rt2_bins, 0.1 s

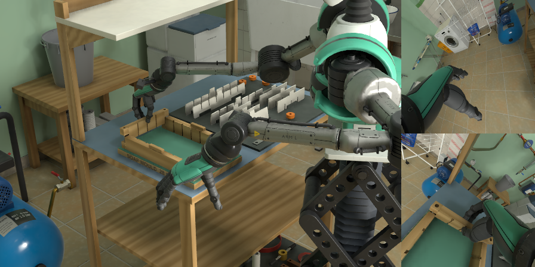R 670 -256 898, 1 4 -100, 87 -49 -1, 15, tips 15 32 124, 24 61 125, 6 61 125, -10 43 56, -22 42 51. L 336 449 1069, 0 0 -100, -100 0 0, 96, tips 15 12 123, 21 -106 124, 4 -106 125, -13 -107 122, -28 -104 102. Base. Camera 46 1548 1833, 21 -86 -47, -98 -22 -3

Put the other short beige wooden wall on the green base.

0 127 128 128 128 128 128 254 128 128 128 128 128 128 128 128 128 128 128 128 128 128 128 128 128 128 128 128 128 0 128 128 128 128 128 128 128 128 128 128 128 128 128 128 128 128 128 128
